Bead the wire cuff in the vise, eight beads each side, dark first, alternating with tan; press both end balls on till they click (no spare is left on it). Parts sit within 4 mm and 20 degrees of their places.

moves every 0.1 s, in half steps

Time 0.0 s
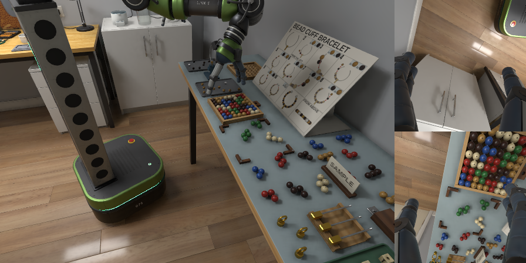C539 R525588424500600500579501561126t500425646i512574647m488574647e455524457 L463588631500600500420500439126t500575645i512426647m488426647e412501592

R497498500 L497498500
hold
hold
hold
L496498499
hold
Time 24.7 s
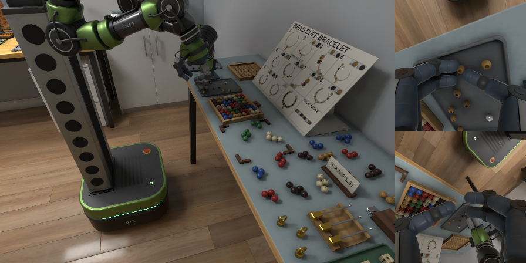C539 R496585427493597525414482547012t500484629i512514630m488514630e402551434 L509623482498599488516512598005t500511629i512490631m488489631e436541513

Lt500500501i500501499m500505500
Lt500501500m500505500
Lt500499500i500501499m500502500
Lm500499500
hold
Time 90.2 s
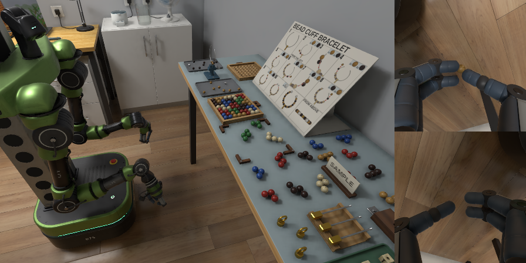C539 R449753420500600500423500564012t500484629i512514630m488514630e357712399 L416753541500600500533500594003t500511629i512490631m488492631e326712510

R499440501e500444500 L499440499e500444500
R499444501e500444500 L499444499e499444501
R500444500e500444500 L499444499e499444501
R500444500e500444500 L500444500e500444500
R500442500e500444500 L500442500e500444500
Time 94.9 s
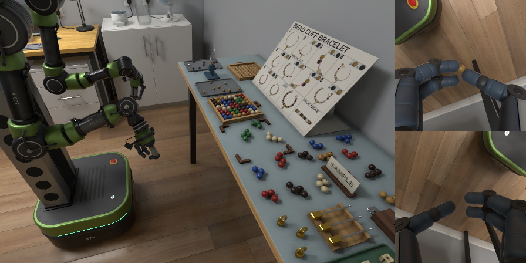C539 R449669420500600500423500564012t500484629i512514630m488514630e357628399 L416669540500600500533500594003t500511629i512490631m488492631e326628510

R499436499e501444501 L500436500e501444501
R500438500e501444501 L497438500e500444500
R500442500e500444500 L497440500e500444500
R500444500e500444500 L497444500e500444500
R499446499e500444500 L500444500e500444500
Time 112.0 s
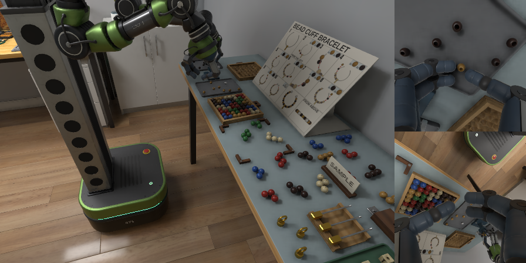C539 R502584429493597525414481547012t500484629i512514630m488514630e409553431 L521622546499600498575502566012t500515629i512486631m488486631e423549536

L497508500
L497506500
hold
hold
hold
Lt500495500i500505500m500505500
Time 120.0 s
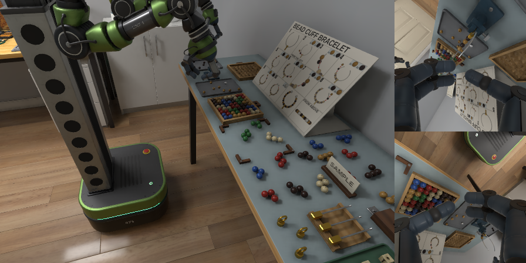C539 R502584429493597525414481547012t500484629i512514630m488514630e409553431 L518583528510573433571542556013t500515629i512485631m488485631e416551540

L448570595551508506500
L439586586551508506500
L438590579552508504500
L438590571549508504500
L441588559545506503500
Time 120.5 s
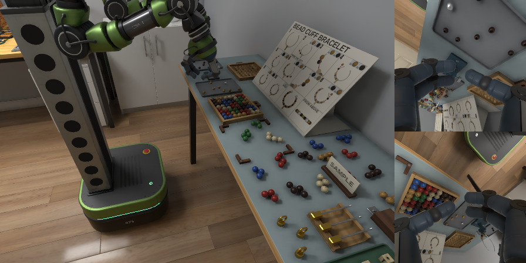C539 R502584429493597525414481547012t500484629i512514630m488514630e409553431 L507600546505592461573523564013t500515629i512485631m488485631e407553539

L446582548540506503500
L453574538535504501500
L463560531527504501500
L472550523521502501500
L480536514514502500500
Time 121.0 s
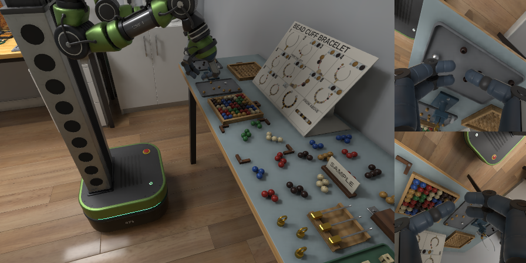C539 R502584429493597525414481547012t500484629i512514630m488514630e409553431 L498614555502599483575510565013t500515629i512485631m488485631e399554537

L487526507
L492514503506500500500
hold
hold
hold
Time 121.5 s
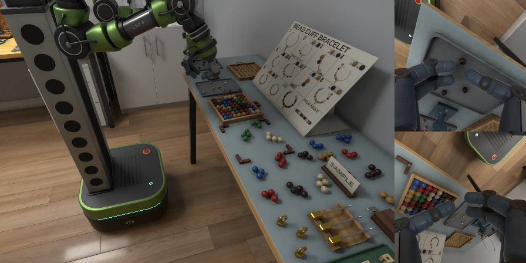C539 R502584429493597525414481547012t500484629i512514630m488514630e409553431 L496618556502599488575507565013t500515629i512485631m488485631e397554537

hold
L499502501
L499508501
L499516501
L497520500
L497520500
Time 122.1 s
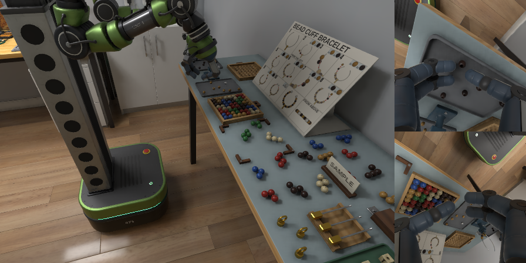C539 R502584429493597525414481547012t500484629i512514630m488514630e409553431 L496620556501599488575507565013t500515629i512485631m488485631e398554537

L497516500
L499512501
L499508501
hold
hold
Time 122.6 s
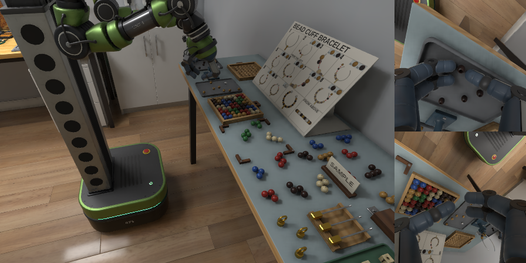C539 R502584429493597525414481547012t500484629i512514630m488514630e409553431 L496623556502599488575507565013t500515629i512485631m488485631e398554537

hold
Lt500496501i500505500m500504500
Lm500505500
Lt500495500i500505500m500505500
Lt500495500i500505500m500505500
Lt500500499i500500499m500505500
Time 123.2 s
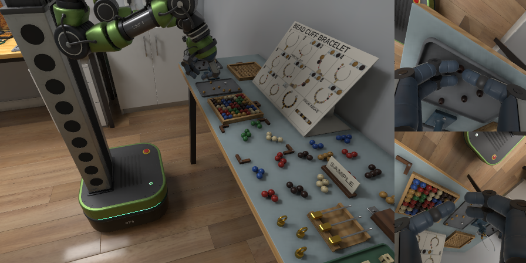C539 R502584429493597525414481547012t500484629i512514630m488514630e409553431 L496623556502599488575507566003t500511630i512489631m488491631e398554537

Lt500501500i500500499m500505500
Lt500499499i500502498m500500499
Li500502500
hold
L499492499
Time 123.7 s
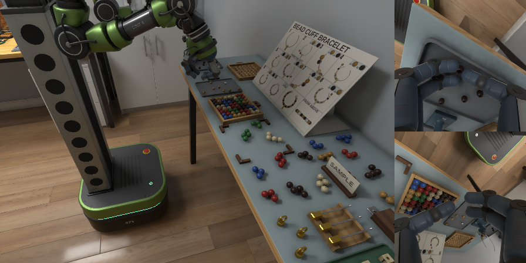C539 R502584429493597525414481547012t500484629i512514630m488514630e409553431 L496623556502599488575507566002t500510629i512489631m488493630e398554537

L499484499499500499500i500502499
L503468494496500499500
L507454490490500499500
L516440476482498499500
L525428463472496497500
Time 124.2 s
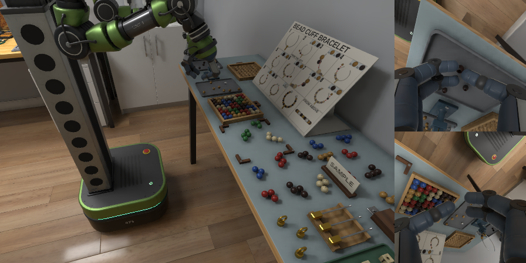C539 R502584429493597525414481547012t500484629i512514630m488514630e409553431 L497616555502599483575509565002t500510629i512489632m488492630e398554537

L535420451462494496500
L541414442456494496500
L545410438452494494500
L545410435451494496500
L545410435449494494500
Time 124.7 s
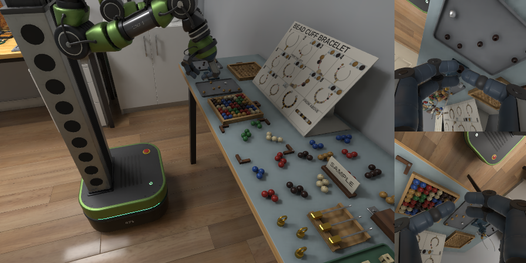C539 R502584429493597525414481547012t500484629i512514630m488514630e409553431 L506600543507589456573526563002t500510629i512489632m488492630e405553539

L544410434451494493500
L542410435451494493500
L542416435453494493500
L537438435455496494500
L531464435459496496500
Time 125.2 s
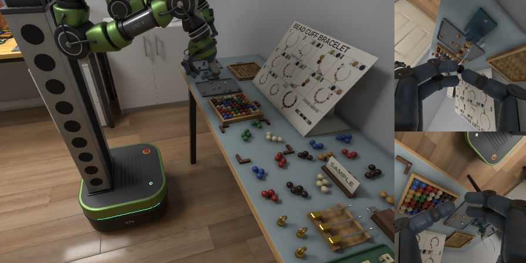C539 R502584429493597525414481547012t500484629i512514630m488514630e409553431 L515582529513570429572542555002t500510629i512489631m488492630e412552540

L524490439465496496500
L518506445469496497500
L513514453475496497500
L508518460480496497500
L504516470486496497500
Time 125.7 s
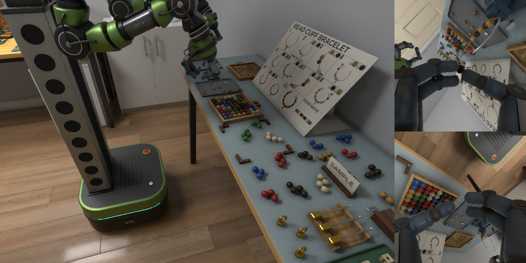C539 R502584429493597525414481547012t500484629i512514630m488514630e409553431 L519582517516553417572552547002t500510629i512489631m488492630e413552540

L503512477
hold
L500504494499500499500
hold
hold
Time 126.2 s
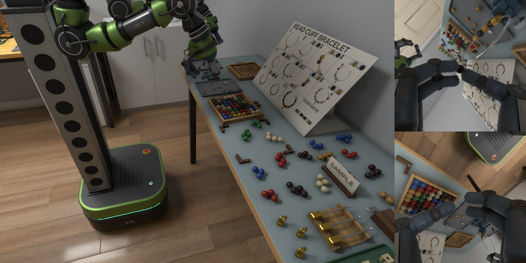C539 R502584429493597525414481547012t500484629i512514630m488514630e409553431 L520584514517550415572553545002t500510629i512489631m488492630e413552539

hold
hold
L497500497
L497504494
L499506490
L500508489
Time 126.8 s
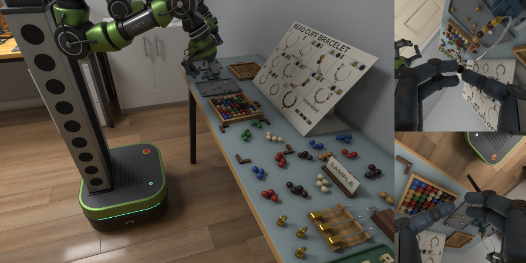C539 R502584429493597525414481547012t500484629i512514630m488514630e409553431 L520585514517550415572553545002t500510629i512489631m488492630e412552539

L500508489
L500508489
L500508489
L501506490
L501506490
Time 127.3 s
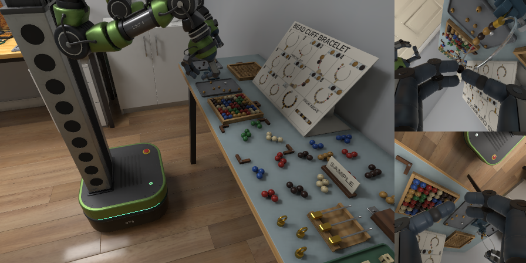C539 R502584429493597525414481547012t500484629i512514630m488514630e409553431 L521587511517550415572553545002t500510629i512489631m488492630e413552539

L501506490
L500508489
L501508490
L501508490
L501506493
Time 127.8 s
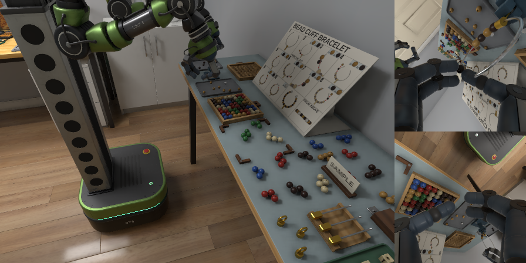C539 R502584429493597525414481547012t500484629i512514630m488514630e409553431 L521588509517550415572553545002t500510629i512489631m488492630e413552539

L500504494
hold
hold
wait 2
Li500501500
Lt500501500i500499500m500499500
